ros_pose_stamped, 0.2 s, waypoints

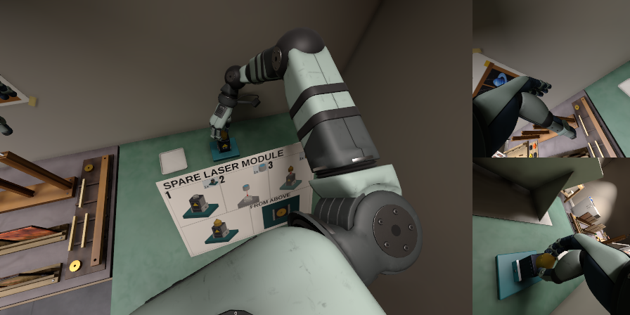R 507 -192 112, -1 0 -100, -41 91 1, 27, tips 12 19 105, 20 59 105, 5 58 105, -8 34 55. L 524 212 426, 0 0 -100, -100 0 0, 81, tips 13 10 103, 18 -89 104, 3 -89 105, -11 -90 102. Base. Head -29 60. Camera 113 -33 684, 43 -24 -87, -48 -88 0
right_pose: {position: {x: 0.5071, y: -0.1918, z: 0.1124}, orientation: {x: 0.208, y: -0.978, z: -0.002, w: 0.006}}
right_gripper: {position: 0.0267}
right_thumb: {thumb_x: 0.0124, thumb_y: 0.0192, thumb_z: 0.1046}
right_index: {index_x: 0.0200, index_y: 0.0585, index_z: 0.1053}
right_middle: {middle_x: 0.0048, middle_y: 0.0584, middle_z: 0.1053}
right_ring: {ring_x: -0.0084, ring_y: 0.0339, ring_z: 0.0555}
left_pose: {position: {x: 0.5242, y: 0.2122, z: 0.4257}, orientation: {x: 0.707, y: -0.707, z: -0.001, w: 0.001}}
left_gripper: {position: 0.0806}
left_thumb: {thumb_x: 0.0126, thumb_y: 0.0103, thumb_z: 0.1033}
left_index: {index_x: 0.0177, index_y: -0.0890, index_z: 0.1043}
left_middle: {middle_x: 0.0034, middle_y: -0.0895, middle_z: 0.1053}
left_ring: {ring_x: -0.0105, ring_y: -0.0901, ring_z: 0.1021}
base: {forward: 0.0000, left: 0.0000, turn_left: 0.000}
head: {pan: -0.498, tilt: 1.051}

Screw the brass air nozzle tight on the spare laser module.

right_pose: {position: {x: 0.5071, y: -0.1915, z: 0.1123}, orientation: {x: 0.208, y: -0.978, z: -0.002, w: 0.007}}
right_gripper: {position: 0.0078}
right_thumb: {thumb_x: 0.0145, thumb_y: 0.0385, thumb_z: 0.0995}
right_index: {index_x: 0.0190, index_y: 0.0500, index_z: 0.1030}
right_middle: {middle_x: 0.0048, middle_y: 0.0501, middle_z: 0.1022}
right_ring: {ring_x: -0.0084, ring_y: 0.0339, ring_z: 0.0535}
left_pose: {position: {x: 0.5243, y: 0.2123, z: 0.4257}, orientation: {x: 0.707, y: -0.707, z: -0.001, w: 0.000}}
